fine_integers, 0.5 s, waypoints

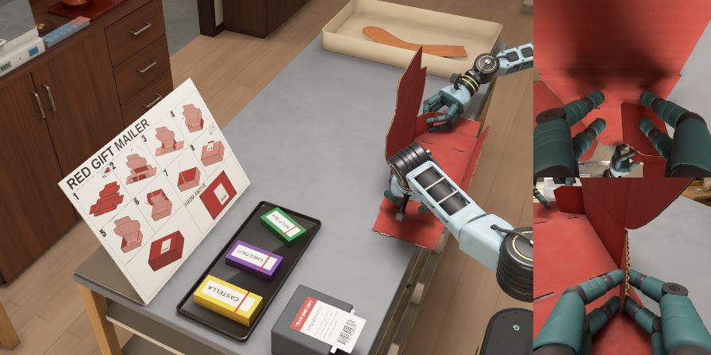R 535 -167 871, 40 78 -48, 90 -43 6, 0, tips 19 -3 128, 19 9 130, -19 4 130, -19 -8 130. L 485 156 875, 2 -54 -84, 100 3 0, 40, tips 19 28 131, 19 -28 131, -19 -28 131, -19 29 131. Base. Camera 311 1177 1764, 37 -67 -64, -88 -47 -1
53487,-16652,87059,-19544,-12919,-12115,0,1873,-305,12798,1857,851,12978,-1857,438,12999,-1857,-762,13037,48527,15598,87489,18629,19270,-5417,3961,1864,2795,13090,1857,-2786,13073,-1857,-2806,13097,-1857,2915,13120,0,0,0

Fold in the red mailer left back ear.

53381,-16380,85618,-19739,-13099,-11683,28,1800,2176,11066,1857,-3336,9271,-1857,-3582,9288,-1857,3326,9337,49231,9166,87518,20500,21045,-2625,3980,1865,2813,13093,1857,-2794,13061,-1857,-2849,13064,-1857,2727,13124,10,-4,-2
